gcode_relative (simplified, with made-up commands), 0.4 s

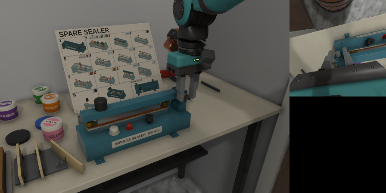R 542 52 105, 0 0 -100, -23 97 0, 31. Camera 33 313 379, 86 -24 -45, -27 -96 0

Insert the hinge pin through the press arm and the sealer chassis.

G91 G1 X-1.2 Y-0.1 Z20.9 A-0.1 B0.2 C0.0 S30.6
